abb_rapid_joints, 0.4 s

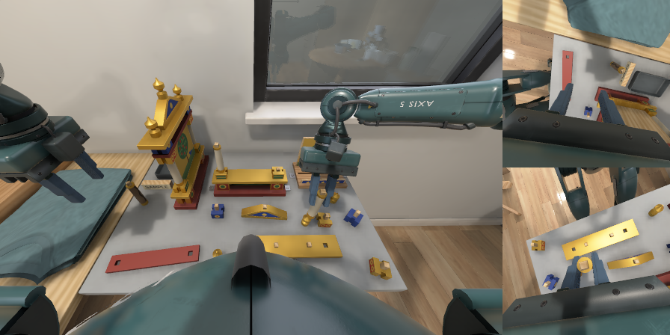R joints 108 43 -112 110 -54 87 -113, 331 -161 155, -47 6 -88, 13 99 0, 20. L joints 112 81 -91 128 -74 104 -41, 318 328 231, 0 0 -100, 100 1 0, 48. Torso joints 303. Base. Head 0 46. Camera 110 0 492, 70 0 -72, 0 -100 0
T_ROB_R: MoveAbsJ [108.1,42.9,-112.3,110.1,-54.1,86.8,-113.2], vmax, fine, tool0;
T_ROB_R: g_MoveTo 20.5;
T_ROB_L: MoveAbsJ [111.9,81.4,-91.4,128.1,-74.4,103.8,-40.7], vmax, fine, tool0;
T_ROB_L: g_MoveTo 48.4;
Set_torso [303.0];
Set_base [0.0,0.0,0.0];
Set_head [0.0,45.7];

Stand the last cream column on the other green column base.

T_ROB_R: MoveAbsJ [107.1,29.2,-108.5,86.9,-50.8,96.0,-121.8], vmax, fine, tool0;
T_ROB_R: g_MoveTo 11.8;
T_ROB_L: MoveAbsJ [111.9,81.5,-91.4,128.1,-74.4,103.8,-40.8], vmax, fine, tool0;
Set_base [-0.1,0.0,0.0];
